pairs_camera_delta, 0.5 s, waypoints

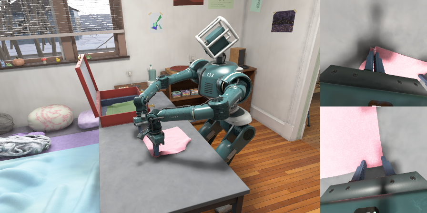R -85 173 1229, 15 97 18, -91 21 -36, 44. L -20 239 1063, 5 92 40, -44 -34 83, 4. Base. Camera 666, -5 -91 -40

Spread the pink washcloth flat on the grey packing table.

R: position x=+4 y=+1 z=+3 rotation rx=-0.1 ry=-0.1 rz=+0.0 grip=-24 | L: position x=+0 y=+0 z=+0 rotation rx=+0.0 ry=+0.2 rz=+0.0 grip=-4
